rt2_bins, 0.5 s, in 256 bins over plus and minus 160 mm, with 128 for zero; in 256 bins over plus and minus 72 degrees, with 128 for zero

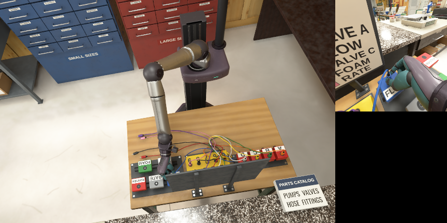R 672 -254 120, 51 40 -76, 65 -76 3, 2, tips 16 35 124, 16 59 125, 7 45 63, -10 43 57, -22 42 51. Base. Camera 1012 -174 1408, -51 -4 -86, 12 99 -12

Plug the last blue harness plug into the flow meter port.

0 127 129 121 128 128 128 255 128 128 128 128 128 128 128 128 128 128 128 127 128 128 128 128 128 128
